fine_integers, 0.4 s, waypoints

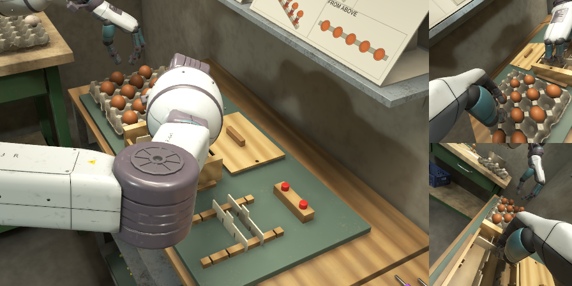R 741 6 94, 2 4 -100, 13 99 5, 0, tips 21 49 153, 30 66 155, 6 69 155. L 781 292 174, 0 0 -100, -89 46 0, 19, tips 21 -39 153, 29 -78 155, 5 -78 154. Base. Camera 258 -919 801, 47 66 -58, 83 -56 2
74129,591,9380,2103,31213,699,0,2122,4913,15325,3019,6634,15498,635,6867,15452,78102,29208,17432,-16362,26819,-20,1877,2128,-3872,15305,2926,-7792,15481,540,-7786,15443,0,0,0

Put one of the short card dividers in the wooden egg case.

73957,556,7057,2074,31203,690,0,2440,6510,14798,2932,5386,15008,655,6460,15182,78098,29211,17429,-16362,26820,-21,1920,2127,-3848,15309,2923,-7855,15487,542,-7793,15440,4,-8,1
